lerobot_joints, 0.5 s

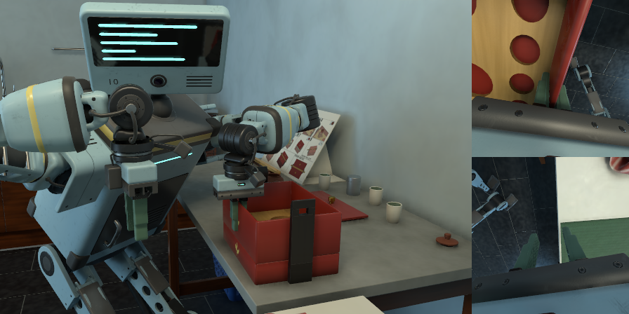R joints -3 113 59 119 115 -96 -13, 411 -336 191, 1 0 -100, 88 -48 1, 41. L joints 139 14 -94 111 104 -84 57, 398 -5 88, 0 1 -100, -63 -78 -1, 6. Torso joints 301. Base. Camera 955 -837 479, -55 81 -22, 83 56 1
{"right_j1.pos": -3.4, "right_j2.pos": 113.5, "right_j3.pos": 59.0, "right_j4.pos": 119.3, "right_j5.pos": 115.2, "right_j6.pos": -96.4, "right_j7.pos": -12.7, "right_grip.pos": 37, "left_j1.pos": 139.3, "left_j2.pos": 13.6, "left_j3.pos": -94.4, "left_j4.pos": 111.0, "left_j5.pos": 103.6, "left_j6.pos": -84.4, "left_j7.pos": 57.2, "left_grip.pos": 5, "t1.pos": 300.7, "forward.pos": 0.0, "left.pos": 0.0, "turn_left.pos": 0.0}

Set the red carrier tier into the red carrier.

{"right_j1.pos": -3.4, "right_j2.pos": 113.4, "right_j3.pos": 59.0, "right_j4.pos": 119.3, "right_j5.pos": 115.2, "right_j6.pos": -96.4, "right_j7.pos": -12.7, "right_grip.pos": 37, "left_j1.pos": 139.2, "left_j2.pos": 13.8, "left_j3.pos": -94.5, "left_j4.pos": 111.2, "left_j5.pos": 103.4, "left_j6.pos": -84.3, "left_j7.pos": 57.2, "left_grip.pos": 19, "t1.pos": 300.8, "forward.pos": -0.2, "left.pos": -0.1, "turn_left.pos": 0.0}
